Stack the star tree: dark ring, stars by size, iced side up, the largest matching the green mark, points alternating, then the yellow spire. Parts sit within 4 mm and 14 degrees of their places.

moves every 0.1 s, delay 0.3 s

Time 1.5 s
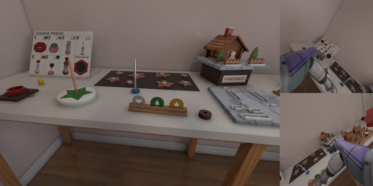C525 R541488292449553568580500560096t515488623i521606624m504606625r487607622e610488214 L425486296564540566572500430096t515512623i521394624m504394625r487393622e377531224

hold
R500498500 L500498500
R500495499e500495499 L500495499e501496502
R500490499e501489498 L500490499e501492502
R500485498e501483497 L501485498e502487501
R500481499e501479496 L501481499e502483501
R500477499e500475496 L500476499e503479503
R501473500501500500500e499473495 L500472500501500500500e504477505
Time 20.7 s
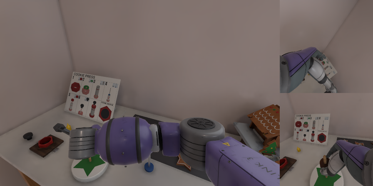C525 R445605348447582523540500592021t516520624i515569625m506544565r490543557e535558306 L421488314564540565571500430096t515512623i521394624m504394625r487393622e381537244

R501535500
R500530500
R500519500
R500511500
R500504500
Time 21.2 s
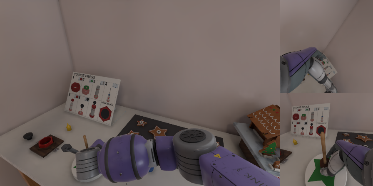C525 R445624348447582523540500592022t516520624i515568625m506544565r490543557e532565303 L421489314564540565571500430096t515512623i521394624m504394625r487393622e381537243

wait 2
Rt500504499i500497499
R500499500t499500500i499500500
R501498500t500499500i500501500
R502497500t500498500i500502500
R504492498t500498500i500502500
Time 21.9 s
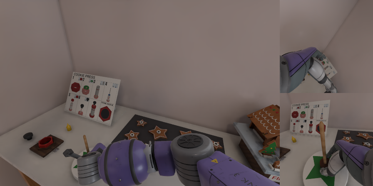C525 R445628348447582523540500592022t516520624i515569625m506544565r490543557e531568302 L421489314564540565571500430096t515512623i521394624m504394625r487393622e381537244

R508486497t500497500i500503500
R515481497t500493500i500510500m500499503r500499503
R521478500500499502500t500488500i501515500m500499505r500498506
R528474508501498504500t500485500i501518500m500500506r500498507
R533472517503496506500t499487500i500514500m500500505r500499505
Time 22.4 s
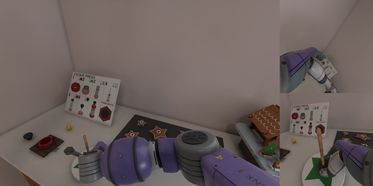C525 R448624347447582523540500592027t516516624i514572625m506544565r490543557e534566303 L421489314564540565571500430096t515512623i521394624m504394625r487393622e381537244

R537471525503495508500t500493500m500500504r500499503
R539472529503494510500t500498500
R539475531503494511500r500500501
R538478531504494511500m500500501
R540481532504495510500
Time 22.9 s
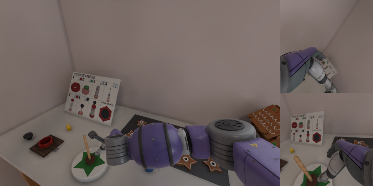C525 R463610354438575523535500594054t515499625i515593626m506544573r490540565e553560306 L421489314564540565571500430096t515512623i521394624m504394625r487393622e381537243

R543485532503495510500
R545491531502496509500
R545497529502496507500
R544502527501497505500e521500490
R538504522501498503500e516503491
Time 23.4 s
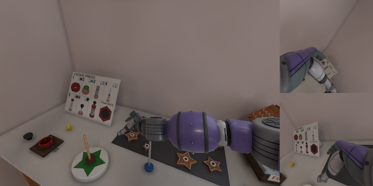C525 R483600370424562520526500597054t515500625i515594626m506543574r490540566e576556302 L421489314564540565571500430096t515512623i521394624m504394625r487393622e381537243

R530504516e510504494
R520503510500499500500e506503496
R510502505500499500500e502502498
Re501501499
hold
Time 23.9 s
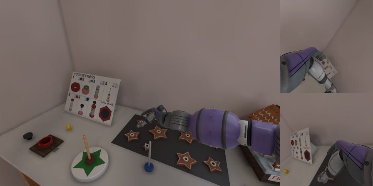C525 R502600381419557518522500598054t515500625i515594626m506543574r490540566e586555297 L421488314564540565571500430096t515512623i521394624m504394625r487393622e381537244

hold
hold
B498498501
B496496502
B496496502
hold
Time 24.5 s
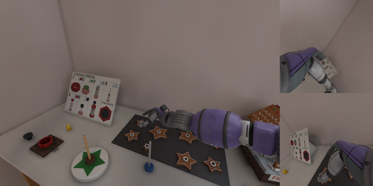C525 R504601382419557517521500598054t515500625i515594626m506543574r490540566e587556297 L421488314564540565571500430096t515512623i521394624m504394625r487393622e381537244

hold
hold
hold
hold
hold
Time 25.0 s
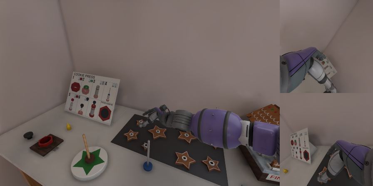C525 R503601382419556517521500598054t515500625i515594626m506543574r490540566e587556297 L421488314564540565571500430096t515512623i521394624m504394625r487393622e381537244

hold
R501501501
R508504503
R517509506500500499500
R529515509
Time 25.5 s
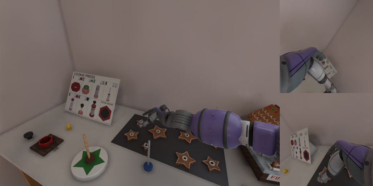C525 R503601382419557517521500598054t515500625i515594626m506543574r490540566e587556297 L421488314564540565571500430096t515512623i521394624m504394625r487393622e381537244

R537520512500500499500
R543523514499500499500
R546525516499500498500
R545524516500500496500
R543525515499500495500
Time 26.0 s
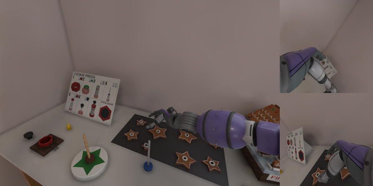C525 R514606385420557517521500598054t515500625i515594626m506543574r490540566e588554296 L421488314564540565571500430096t515512623i521394624m504394625r487393622e381537244

R532526511499500496500
R518526507499500497500
R507523502
R502515501
R500508500
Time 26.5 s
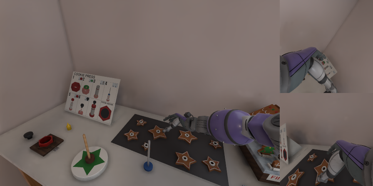C525 R535619393423562516520500598054t515500625i515594626m506543574r490540566e582551300 L421488314564540565571500430096t515512623i521394624m504394625r487393622e381537244

R500503499
hold
hold
R492504502
R486509503
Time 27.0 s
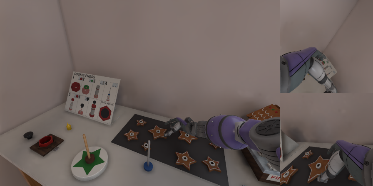C525 R537626393424563516520500598054t515500625i515594626m506543574r490540566e578556301 L421488314564540565571500430096t515512623i521394624m504394625r487393622e381537244

R483513502
R488514502
R492514501
R497510501
R499505500
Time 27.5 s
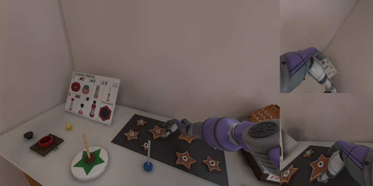C525 R533629394424563516521500598054t515500625i515594626m506543574r490540566e575559302 L421488314564540565571500430096t515512623i521394624m504394625r487393622e381537244

hold
hold
hold
Rt500504500i500496500
hold
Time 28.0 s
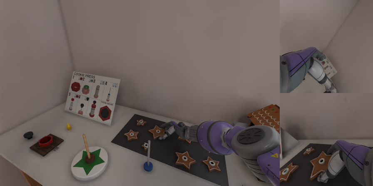C525 R531633394424563516521500598054t515500625i515594626m506543574r490540566e570563302 L421488314564540565571500430096t515512623i521394624m504394625r487393622e381537244

Rt500504500i500496500
Rt499504500i500496500
Rt499504500i500496500
Rt500504500i500496500
Rt500503500i500495500
Rt500499500i501500500
Rt500504500i500495500m500500499
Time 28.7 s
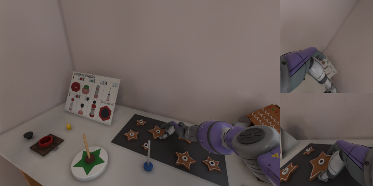C525 R531633394424563516521500598045t515506625i515587625m506543574r490540566e570563302 L421488314564540565571500430096t515512623i521394624m504394625r487393622e381537244

Rt501510500i501490500m500500497r500500497
Rt501515499i501486499
Rm500500497r500500497
R500496500t501516499i501485499m500500497r500500497
R500488500m500500497
R499477500501499500500m500500497r500500497
R495469499t501515499m500500497r500501497
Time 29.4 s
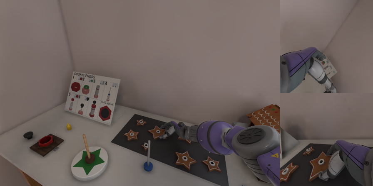C525 R531633394424563516521500598041t515508624i515584625m506544571r490540563e570563302 L421488314564540565571500430096t515512623i521394624m504394625r487393622e381537244

R488462498500498501500
R480456497500498502500m500500497r500501498
R475454496500497502500
R471453494500497503500m500500497r500501498
R468454493500497503500
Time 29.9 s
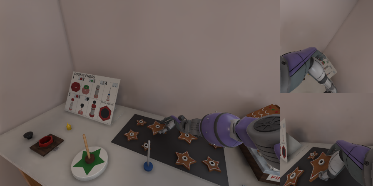C525 R528621394423563515519500598041t515508624i515584625m506544567r490541558e577553302 L421488314564540565571500430096t515512623i521394624m504394625r487393622e381537244

R466456491500498503500
R465457489501500503500m500501499r500501499
R465461486
R463464483500503502500e505495497
R461466480500505502500
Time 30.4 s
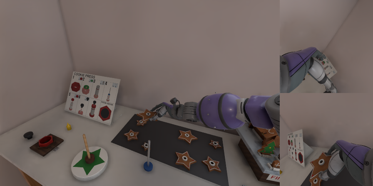C525 R513598391420559512515500599041t515508624i515585625m506544563r490542556e580537302 L421488314564540565571500430096t515512623i521394624m504394625r487393622e381537244

R459471477500507501500
R457475473500508500500
R457481470500510500500e483502508
R456486468500513499500e472499512
R455492466499514498500
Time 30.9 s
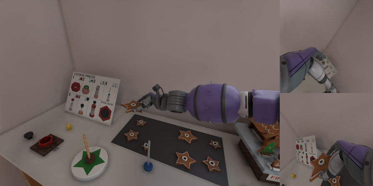C525 R494580382420557519522500597041t515508624i515585625m506545562r490543555e582536301 L421489314564540565571500430096t515512623i521394624m504394625r487393622e381537243

R454497464499515498500
R456503464499515498500
R455508463498516497500
R456512463498516497500
R457515464498516497500
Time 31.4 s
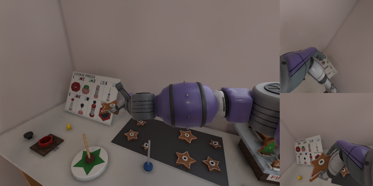C525 R472573366427558535543500590041t515508624i515585625m506545562r490543555e568537307 L421488314564540565571500430096t515512623i521394624m504394625r487393622e381537244

R464520469499514498500e438510495
R472524476499511499500e448504492
R484522486500507499500e467501493
R493517494e482502495
R499511499
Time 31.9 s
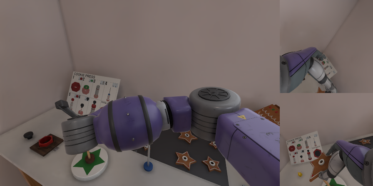C525 R451579348441562551566500575041t515508624i515585625m506545562r490543555e536541309 L421488314564540565571500430096t515512623i521394624m504394625r487393622e381537244

hold
R500502500
hold
hold
R500505500
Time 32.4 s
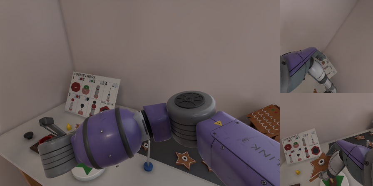C525 R447587345445563555570500571041t515508624i515585625m506545562r490543555e527542307 L421489314564540565571500430096t515512623i521394624m504394625r487393622e381537243

R500510500
R500514500
R500515500500499500500
R500522500
R501529500
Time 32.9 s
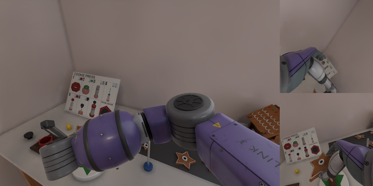C525 R447590345445563555570500571041t515508624i515585625m506545562r490543555e527543307 L421489314564540565571500430096t515512623i521394624m504394625r487393622e381537243

R500536500
R500539500
R500540500
R500540500e498533491
R500537500
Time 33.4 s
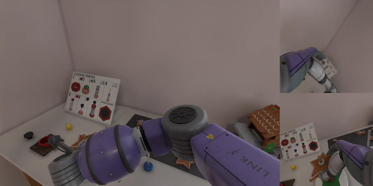C525 R447604345444563554570500572041t515508624i515585625m506545562r490543555e525550305 L421489314564540565571500430096t515512623i521394624m504394625r487393622e381537243

R501532499
R500521500
R500512500e495503498
R500505500
hold
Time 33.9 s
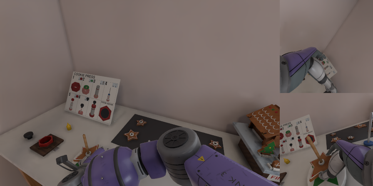C525 R447622345444563554569500572041t515508624i515585625m506545562r490543555e523564301 L421489314564540565571500430096t515512623i521394624m504394625r487393622e381537244

hold
Rt501511500i500489500
Rt500504500i500496500
Rt500499500i500501500
Rt500499500
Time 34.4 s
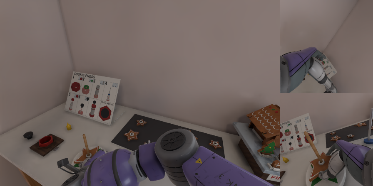C525 R447624345444563554569500572041t515508624i515585625m506545562r490543555e522564301 L421488314564540565571500430096t515512623i521394624m504394625r487393622e381537244

Rt500498500i500502500
Rt500498500i500502500
Rt500495500i500506500m500500502r500499502
Ri500505500m500499506r500499505
Rm500498507r500499506
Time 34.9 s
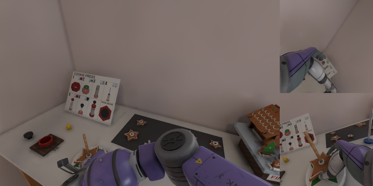C525 R447624345444563554569500572045t515506624i515587625m506545562r490543555e522564301 L421488314564540565571500430096t515512623i521394624m504394625r487393622e381537244

Rm500499507r500499505
R501499499m500500506r500499505
R504492496r500499504
R508483493r500499503
R515476493r500499502e518489509
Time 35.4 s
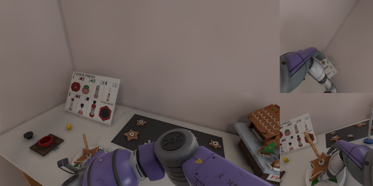C525 R447624345444563554569500572051t515501624i515592625m506543571r490542562e522564301 L421488314564540565571500430096t515512623i521394624m504394625r487393622e381537244

R522473495500501500500m500500501
R531470502500502500500
R538467510
R544466518500502500500
R545469520500503500500
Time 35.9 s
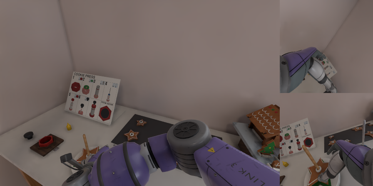C525 R454614342445563555570500571051t514501624i515592625m506543574r490540566e529560304 L421489314564540565571500430096t515512623i521394624m504394625r487393622e381537244

R546471522501503501500
R546475522501502501500
R549480522501502501500
R553483522501503501500
R553490520500503500500
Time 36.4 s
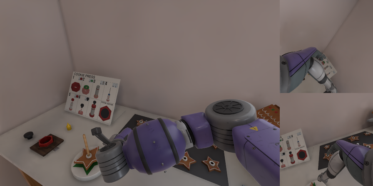C525 R476598351446562557573500568051t515501624i515592625m506543574r490540566e551548309 L421489314564540565571500430096t515512623i521394624m504394625r487393622e381537243

R553495519500503500500
R555501519499503499500e542492484
R555506518498503498500e539494483
R554510517497503497500e533496483
R554514516496503496500
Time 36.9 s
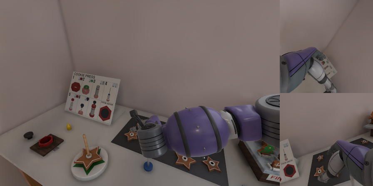C525 R503592362448561560576500565051t515501624i515592625m506543574r490540566e575542304 L421489314564540565571500430096t515512623i521394624m504394625r487393622e381537243

R554516516495502496500
R554520515494502496500
R552520514494503496500
R552522514494503495500e515499488
R550523514494503495500
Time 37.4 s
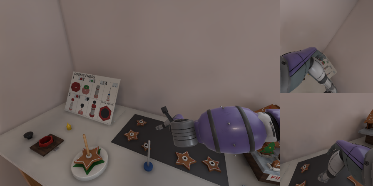C525 R531599370455568558579500562051t515501624i515592625m506543574r490540566e593540295 L421488314564540565571500430096t515512623i521394624m504394625r487393622e381537244

R549523514494502495500
R548526513493502495500
R545529512494502496500
R534530509496502497500
R522529506497502498500
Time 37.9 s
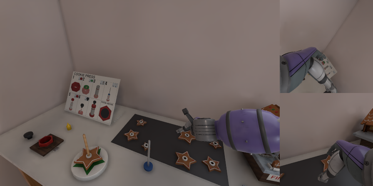C525 R557611377463577551581500558051t515501624i515592625m506543574r490540566e600541289 L421488314564540565571500430096t515512623i521394624m504394625r487393622e381537244

R510522503
R503514501e494504505
R500508500500500499500
hold
hold
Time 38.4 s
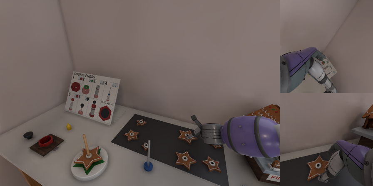C525 R571624381467582547583501556051t515501624i515592625m506543574r490540566e599546289 L421488314564540565571500430096t515512623i521394624m504394625r487393622e381537244

hold
R496505505
R492509510
R492514511
R495514508
R498513503
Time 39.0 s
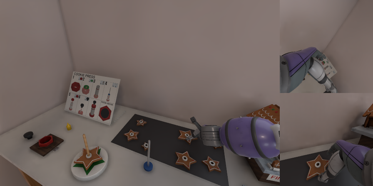C525 R570626381468582547583500556051t515501624i515592625m506543574r490540566e597547291 L421488314564540565571500430096t515512623i521394624m504394625r487393622e381537244

R498509501
R500505500
hold
hold
Rt500503500i500498500
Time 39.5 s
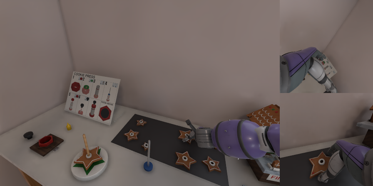C525 R568632385468582547583500556051t515501624i515592625m506543574r490540566e592551294 L421488314564540565571500430096t515512623i521394624m504394625r487393622e381537244

Rt500505500i500495500
hold
Rt500505500i500495500
Rt500505500i500495500
hold
Rt499504500i500495500
Rt499504500i500495500
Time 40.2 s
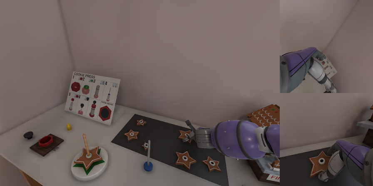C525 R568633385468582547583500556045t515505624i515587625m506543574r490540566e592551294 L421488314564540565571500430096t515512623i521394624m504394625r487393622e381537244

Rt499499500i501500500
R500501500500499500500t500505500i501496500m500500499r500500499
Rt500510499i501490499m500500497r500500497
Rt501515499i501485499
R500499500m500500497r500500497
R500491500t500516499i501485499m500500497r500500497
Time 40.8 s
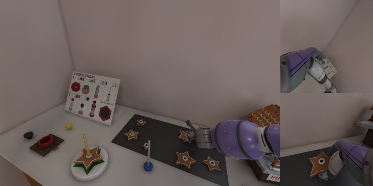C525 R568633385468582547583500557039t515509624i515583625m506543574r490540566e592551294 L421488314564540565571500430096t515512623i521394624m504394625r487393622e381537244

R498481500i501485498m500500497
R491472498501499501500m500500497r500500497
R482469494501497501500m500500497r500501497
R467470490501493501500
R456473487502491501500t502516498m500500497r500501498e501486501
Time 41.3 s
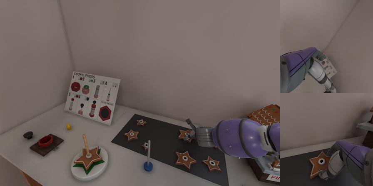C525 R567629384467582547582500557037t515510624i515581626m506543569r490540561e593549294 L421488314564540565571500430096t515512623i521394624m504394625r487393622e381537244

R448477485502490502500e496488504
R448480485502490502500m500501497r500501498
R447481485502489502500
R448482484502489502500
R447481484501489502500m500501499r500501499e488493509
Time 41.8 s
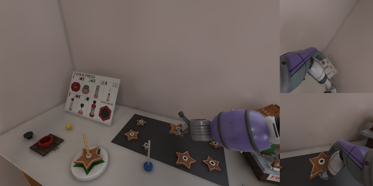C525 R550615379461580545575500566037t516511624i515581625m506543565r490541558e596542293 L421488314564540565571500430096t515512623i521394624m504394625r487393622e381537244

R448482484501490502500e484492511
R448482485501490501500e481492512
R447481485501489501500e480492512
R448482485500489501500e478491512
R447481484499489500500
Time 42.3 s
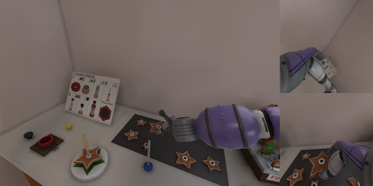C525 R523606371451578539562500578038t516511624i515581625m506545563r490543556e590539297 L421488314564540565571500430096t515512623i521394624m504394625r487393622e381537244

R446480484499489500500
R446481484499489499500
R447481484499490498500
R447481484499490498500e464485510
R447481484499489498500e463483508
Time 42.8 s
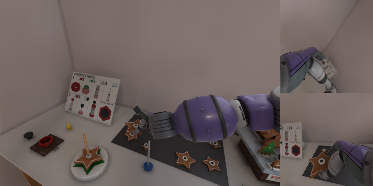C525 R496596363444577529546500589038t516511624i515581625m506545562r490543556e578535303 L421489314564540565571500430096t515512623i521394624m504394625r487393622e381537244

R448482485499489498500
R446482484500489498500
R446484484500489497500
R453493486500491498500
R463502490499493499500
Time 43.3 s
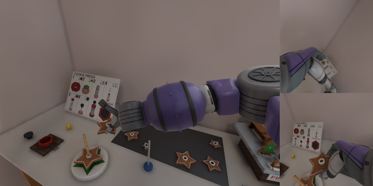C525 R469587354442580517529500596038t516511624i515581625m506545562r490543556e560528308 L421488314564540565571500430096t515512623i521394624m504394625r487393622e381537244

R479510494499496499500
R493511498
hold
R501504500
hold
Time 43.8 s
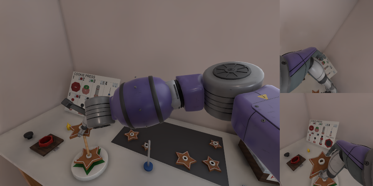C525 R447585348443582508515500599038t516511624i515581625m506545562r490543556e543527309 L421488314564540565571500430096t515512623i521394624m504394625r487393622e381537244

hold
R500504501
R500509501500499500500
R500513501
R500514500
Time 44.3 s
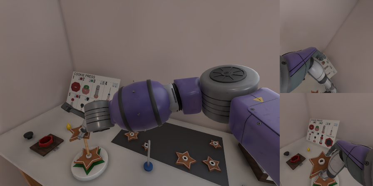C525 R447587348443582508515500599038t516511624i515581625m506545562r490543556e543529309 L421488314564540565571500430096t515512623i521394624m504394625r487393622e381537244

R500519500e498507500
R500523500
R500530500
R500536500
R500539500
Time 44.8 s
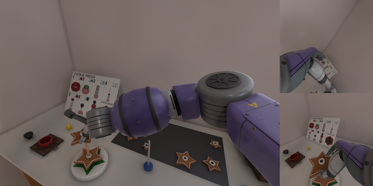C525 R447593348443582508514500599038t516511624i515581625m506545562r490543556e542533309 L421488314564540565571500430096t515512623i521394624m504394625r487393622e381537244

R500538500
R500534499
R500530499
R500521500
R500511500
